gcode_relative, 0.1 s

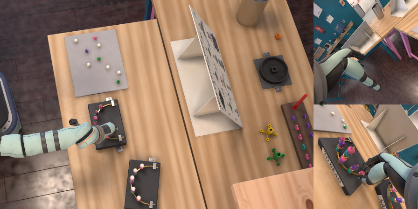R 543 -562 58, 0 0 -100, 98 22 0, 15, tips 12 24 104, 20 52 106, 6 52 106. L 513 225 315, 0 0 -100, -100 0 0, 81, tips 13 10 103, 18 -89 104, 3 -90 105. Base. Camera 340 -1145 1874, 21 32 -92, 93 -34 9

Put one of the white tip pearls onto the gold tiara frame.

T1 G91 G1 X0.0 Y0.0 Z0.0 A0.0 B0.0 C0.0 S22.5
T1 M100 (thumb) -0.1 0.9 1.0
T1 M100 (middle) 0.0 -0.4 0.9
